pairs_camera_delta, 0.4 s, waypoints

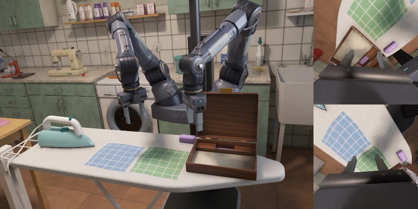R -88 57 1051, 10 93 35, 85 -26 45, 56. L 143 71 951, 10 93 34, -27 -31 91, 70. Base. Camera 1436, -10 -94 -34

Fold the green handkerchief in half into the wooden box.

R: position x=+22 y=+74 z=-29 rotation rx=-3.2 ry=-27.3 rz=-10.1 grip=-20 | L: position x=-47 y=+67 z=+2 rotation rx=+2.6 ry=+28.2 rz=+10.9 grip=-34 | base forward=+0 left=+0 turn_left=+0.0
